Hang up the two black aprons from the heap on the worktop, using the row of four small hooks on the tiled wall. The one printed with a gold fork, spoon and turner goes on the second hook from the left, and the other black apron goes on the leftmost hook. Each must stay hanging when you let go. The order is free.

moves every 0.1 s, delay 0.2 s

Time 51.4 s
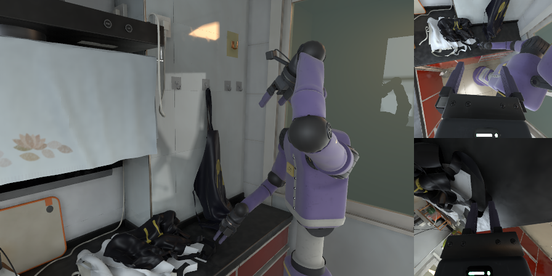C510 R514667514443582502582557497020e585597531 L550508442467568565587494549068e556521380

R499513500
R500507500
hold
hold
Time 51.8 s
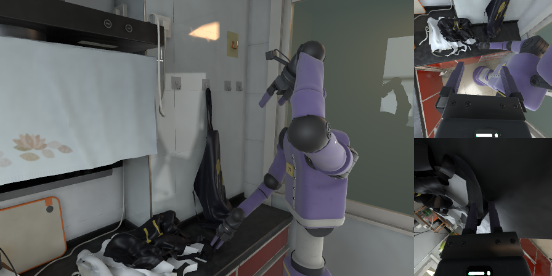C510 R511674514443582501582557498020e579599526 L550508442467568565587494549068e556520380

R501500500
hold
hold
hold
R501499500500500500480
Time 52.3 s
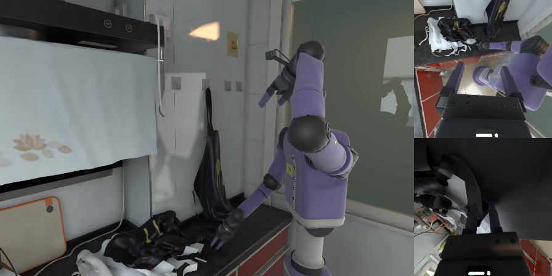C510 R511675514444583501583556498020e579599526 L550508442467568566587494549068e556521380

hold
hold
hold
hold
hold
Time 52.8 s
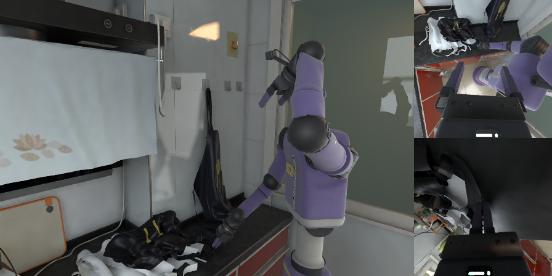C510 R511675514444583501583556498002e579599526 L550508442467568566587494549068e556521380

R501498500 L502498500
R501492500e498493500 L502493500e498494501
R501484500e497484500 L502485500e498486501
R501477500e497478501 L502478500e499480501
R501473500e498476504 L502474500e499477503
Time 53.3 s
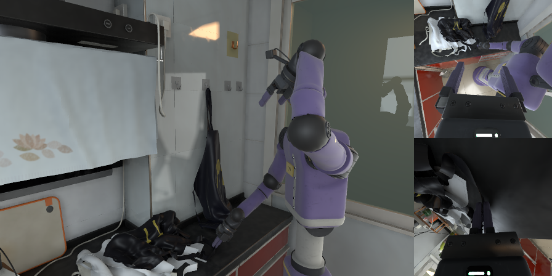C510 R511673514444583501583556498002e579598526 L550507442467568566587494549068e555519380

R501475500e498477503 L501475500e499478502
R501478500e498478501 L501477500e500480501
R501480499e497479500 L501480500e499481500
R501485499e495480496 L501486500e499485498
